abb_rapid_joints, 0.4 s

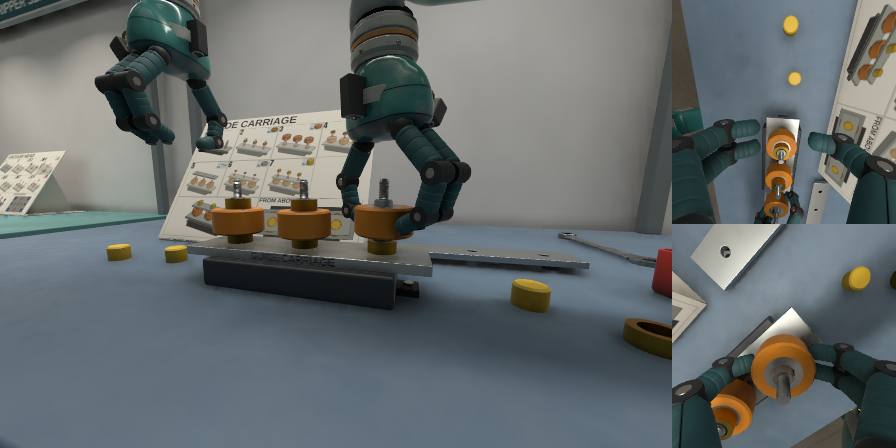R joints 125 35 -74 101 -81 94 43, 426 43 64, 3 -4 -100, -64 -77 2, 51, tips 0 -36 134, 12 31 131, -12 33 132. L joints 120 94 -67 117 -67 101 55, 425 290 153, 1 0 -100, 100 1 1, 46, tips 0 32 129, 12 -31 131, -12 -31 131. Torso joints 371. Base. Camera 183 26 103, 95 27 -14, 27 -96 0
T_ROB_R: MoveAbsJ [124.9,34.9,-73.5,100.5,-80.8,94.3,43.0], vmax, fine, tool0;
T_ROB_R: g_MoveTo 50.6;
T_ROB_R: Set_thumb [0.0,-36.0,134.2];
T_ROB_R: Set_index [11.5,30.6,130.6];
T_ROB_R: Set_middle [-11.5,32.6,131.9];
T_ROB_L: MoveAbsJ [120.5,93.8,-66.9,116.9,-66.7,100.8,54.9], vmax, fine, tool0;
T_ROB_L: g_MoveTo 45.9;
T_ROB_L: Set_thumb [0.0,32.2,129.5];
T_ROB_L: Set_index [11.5,-30.8,130.5];
T_ROB_L: Set_middle [-11.5,-30.9,130.8];
Set_torso [370.7];
Set_base [0.0,0.0,0.0];

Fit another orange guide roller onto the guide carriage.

T_ROB_R: MoveAbsJ [125.8,35.1,-72.8,100.1,-79.7,95.2,42.9], vmax, fine, tool0;
T_ROB_R: g_MoveTo 57.9;
T_ROB_R: Set_thumb [0.0,-40.4,139.7];
T_ROB_R: Set_index [11.5,35.1,135.0];
T_ROB_R: Set_middle [-11.5,35.5,137.7];
T_ROB_L: g_MoveTo 46.2;
T_ROB_L: Set_thumb [0.0,32.4,129.4];
T_ROB_L: Set_index [11.5,-30.9,130.4];
T_ROB_L: Set_middle [-11.5,-31.0,130.7];
